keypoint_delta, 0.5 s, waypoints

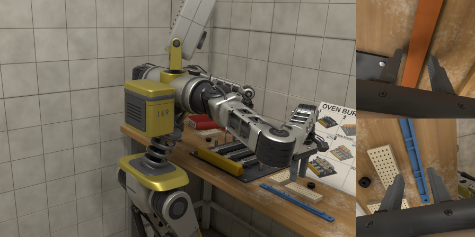R 407 510 1066, 0 100 0, -80 0 -60, 39. L 344 584 1680, 0 100 0, 79 0 61, 42. Base. Camera 602, 1 29 96, 100 -3 0

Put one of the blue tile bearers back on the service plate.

R501500500499500500499500499 L500504500468500476532500524 B500500500
